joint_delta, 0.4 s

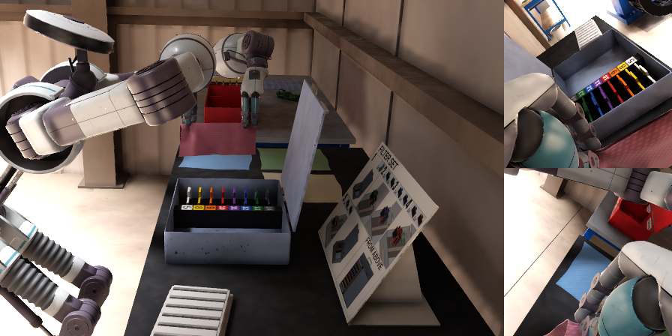R joints 150 39 -90 128 116 -54 -1, 465 72 1072, -1 -2 -100, -1 100 -2, 0, tips 20 57 150, 31 67 154, 6 68 153. L joints 127 45 -70 105 115 -78 -28, 656 66 1073, -1 0 -100, 2 100 0, 0, tips 22 -53 150, 32 -71 154, 6 -68 152. Torso joints 305. Base. Camera 593 -1654 1535, 4 94 -34, 100 -3 3

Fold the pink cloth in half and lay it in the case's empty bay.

R498569509498540461435500t505523489i498481491m501494497 L516436489462484509525500t503476489i498519492m500505498 B500500500
